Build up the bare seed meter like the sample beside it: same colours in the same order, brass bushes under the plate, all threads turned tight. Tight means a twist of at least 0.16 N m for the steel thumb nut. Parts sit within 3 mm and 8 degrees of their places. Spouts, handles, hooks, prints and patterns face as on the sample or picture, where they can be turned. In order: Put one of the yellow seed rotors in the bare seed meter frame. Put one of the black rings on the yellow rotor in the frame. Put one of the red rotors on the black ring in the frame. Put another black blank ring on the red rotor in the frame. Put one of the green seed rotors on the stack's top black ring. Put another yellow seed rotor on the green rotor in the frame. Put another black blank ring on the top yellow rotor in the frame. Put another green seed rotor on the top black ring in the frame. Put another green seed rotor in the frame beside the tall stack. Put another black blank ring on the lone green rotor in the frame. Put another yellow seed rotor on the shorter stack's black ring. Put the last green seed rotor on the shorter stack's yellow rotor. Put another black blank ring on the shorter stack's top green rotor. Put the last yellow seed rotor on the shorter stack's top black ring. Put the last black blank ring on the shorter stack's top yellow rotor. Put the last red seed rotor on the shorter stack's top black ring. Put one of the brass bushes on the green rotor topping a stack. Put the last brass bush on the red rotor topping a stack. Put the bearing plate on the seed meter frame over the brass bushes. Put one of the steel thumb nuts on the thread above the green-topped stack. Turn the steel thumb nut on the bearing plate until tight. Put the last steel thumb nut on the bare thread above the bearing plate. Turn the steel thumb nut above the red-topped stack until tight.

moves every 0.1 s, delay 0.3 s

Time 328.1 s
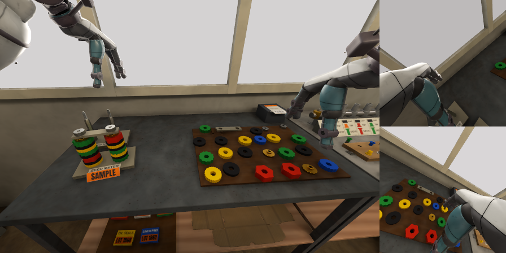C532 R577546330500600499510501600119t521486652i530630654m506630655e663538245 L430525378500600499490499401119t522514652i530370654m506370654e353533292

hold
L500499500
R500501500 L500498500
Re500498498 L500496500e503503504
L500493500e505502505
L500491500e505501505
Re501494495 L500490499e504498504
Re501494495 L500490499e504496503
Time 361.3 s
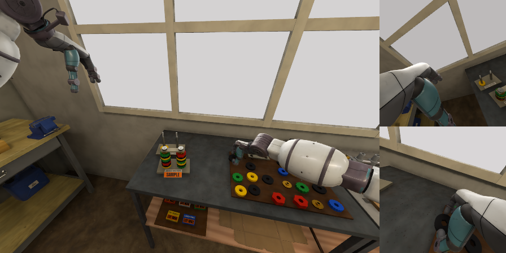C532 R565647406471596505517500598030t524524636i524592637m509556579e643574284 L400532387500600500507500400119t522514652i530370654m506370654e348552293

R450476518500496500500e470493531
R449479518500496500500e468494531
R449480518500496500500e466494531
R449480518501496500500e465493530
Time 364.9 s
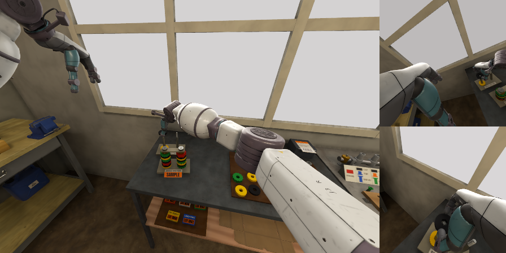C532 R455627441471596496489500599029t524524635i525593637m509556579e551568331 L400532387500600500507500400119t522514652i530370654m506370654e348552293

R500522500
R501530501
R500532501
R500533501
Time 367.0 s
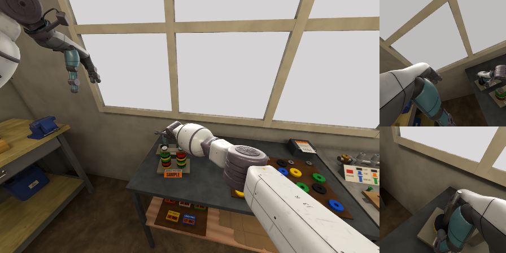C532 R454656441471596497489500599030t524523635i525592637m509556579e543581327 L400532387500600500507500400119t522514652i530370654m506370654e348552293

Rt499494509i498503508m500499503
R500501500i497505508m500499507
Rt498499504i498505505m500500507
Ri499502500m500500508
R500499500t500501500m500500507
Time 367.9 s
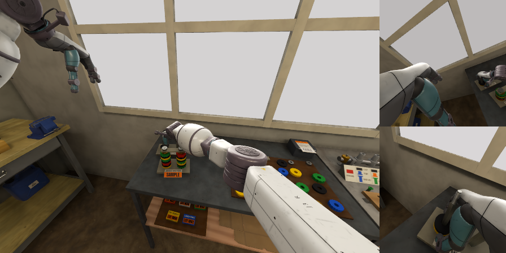C532 R454656441471596497489500599039t521517646i522599648m509555589e542582327 L400532387500600500507500400119t522514652i530370654m506370654e348552293

R500499500
hold
hold
hold
R500491500
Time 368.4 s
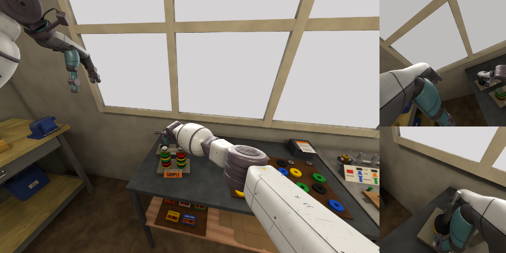C532 R454656441471596497489500599040t522516646i522599647m509554592e543581327 L400532387500600500507500400119t522514652i530370654m506370654e348552293

R500480500
R500464500
R500453500e514476507
R500444500e515471508
R501442499e514470507
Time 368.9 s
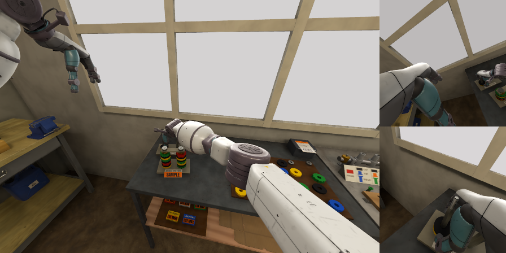C532 R454651441471596497489500599040t522516646i522599647m509554592e544580327 L400532387500600500507500400119t522514652i530370654m506370654e348552293

R507446495e521473505
R515450491t501502497i501499497e532476504
R530466481t501505494i501497495e549485500
R543484473499500500500t500508499i501493499m500500499e563495495
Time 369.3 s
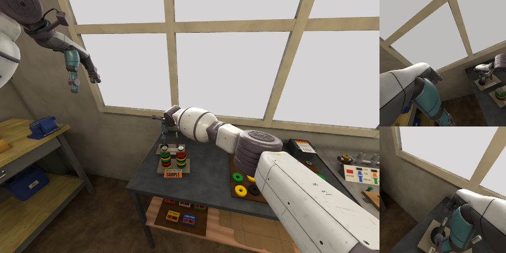C532 R455629441471596497489500599040t522516646i522599647m509554592e550570330 L400532387500600500507500400119t522514652i530370654m506370654e348552293

R551494469499501500500t500501498i500500498m500500501e569499489
R551499467499501500500t500502499i500498499m500501500e566502485
R550500467499501500500t501510497i502490497m500500498e562502482
R550501467t500500498i500500499m500500501e559501479
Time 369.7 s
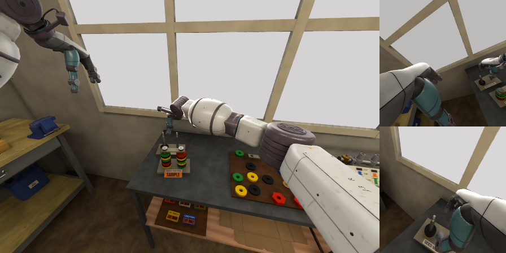C532 R467616433471596498489499599032t523522642i523595644m509554592e569563330 L400532387500600500507500400119t522514652i530370654m506370654e348552293

R550502467499501500500t501505499i501495499m500500499e557501477
R551503467t500494498i499507498m500500502e555501475
R551503467498501500500t501500500i500499499m500500499e552501473
R551503468t500495499i500505498m500500501e550500470
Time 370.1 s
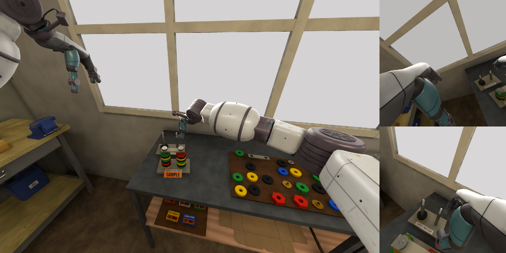C532 R485616421471596499491499600024t523527640i524589642m509554591e594563323 L400532387500600500507500400119t522514652i530370654m506370654e348552293

R550503468499501500500i500502499e548500468
R550507468499501500500e547501465
R550511468e545503463
R549513468499501500500e542502462
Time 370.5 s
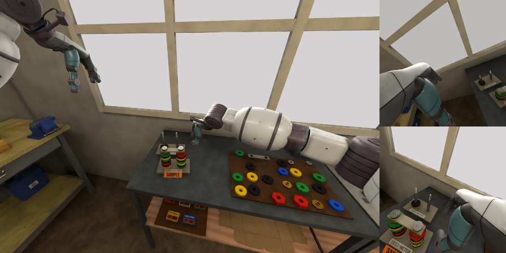C532 R507616406471596499493499600030t524523639i524594640m509554592e616563312 L400532387500600500507500400119t522514652i530370654m506370654e348552293

R549516468e540503460
R548518469499501500500e537503459
R548518470499501500500e535502457
R548519469e533501456
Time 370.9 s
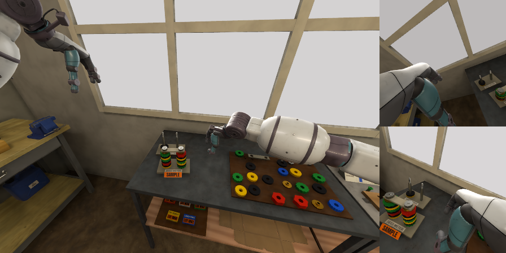C532 R527620393471596499495499600033t523521638i524595640m509554593e634564297 L400532387500600500507500400119t522514652i530370654m506370654e348552293

R548518469499501500500e531499455
R547519469499501500500e529499454
R547518470e526497453
R548519469499501500500e524496453
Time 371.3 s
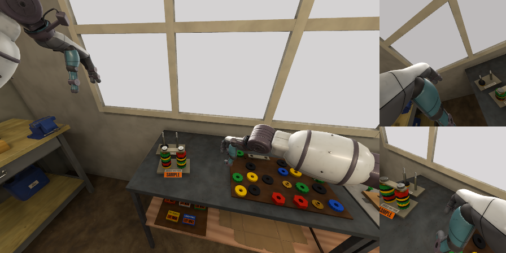C532 R546627381471596500496499600033t523521638i524595640m509554593e648565280 L400532387500600500507500400119t522514652i530370654m506370654e348552293

R548518469e522493453
R547519469499502500500e520493453
R547518470e517492453
R547518470e515490454
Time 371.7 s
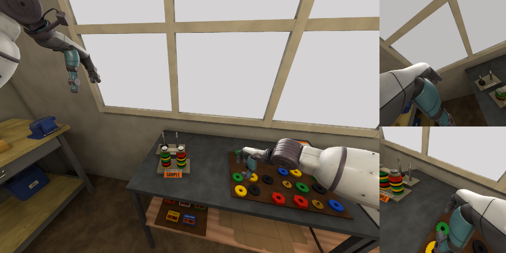C532 R563634370471596500498499600033t523521638i524595640m509554593e659564261 L400532387500600500507500400119t522514652i530370654m506370654e348552293

R547519469500501500500
R546518470
R544516472500501500500
R540515475499501500500
